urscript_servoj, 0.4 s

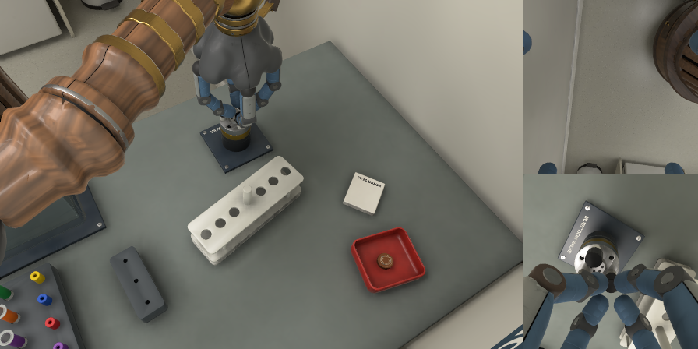R joints 42 93 -88 110 93 -90 139, 635 -140 131, 0 0 -100, 33 -94 0, 17, tips 0 -18 177, 18 0 178, 0 19 178, -17 0 177. L joints -103 -67 104 136 82 -116 144, 467 357 108, 0 -1 -100, 0 -100 1, 195, tips 0 110 179, 110 0 179, 0 -110 179, -110 0 179. Torso joints 257. Base. Camera 688 -595 688, -1 50 -86, 100 6 2
servoj([0.7349, 1.6214, -1.5404, 1.9285, 1.6233, -1.5786, 2.4281]) # right
rq_move(233) # right
set_thumb([0.000, -0.018, 0.177]) # right
set_index([0.018, 0.000, 0.178]) # right
set_middle([0.000, 0.019, 0.178]) # right
set_ring([-0.017, 0.000, 0.177]) # right
servoj([-1.7942, -1.1620, 1.8136, 2.3751, 1.4393, -2.0197, 2.5174]) # left
rq_move(0) # left
set_thumb([0.000, 0.110, 0.179]) # left
set_index([0.110, 0.000, 0.179]) # left
set_middle([0.000, -0.110, 0.179]) # left
set_ring([-0.110, 0.000, 0.179]) # left
set_torso([0.257])
set_base([0.000, 0.000, 0.0000])

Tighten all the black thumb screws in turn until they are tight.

servoj([0.7283, 1.6039, -1.5288, 1.9253, 1.6129, -1.5959, 1.6706]) # right
rq_move(226) # right
set_thumb([0.000, -0.021, 0.178]) # right
set_index([0.020, 0.000, 0.178]) # right
set_middle([0.000, 0.021, 0.178]) # right
set_ring([-0.021, 0.000, 0.179]) # right
servoj([-1.7929, -1.1605, 1.8104, 2.3751, 1.4361, -2.0188, 2.5158]) # left
set_torso([0.259])
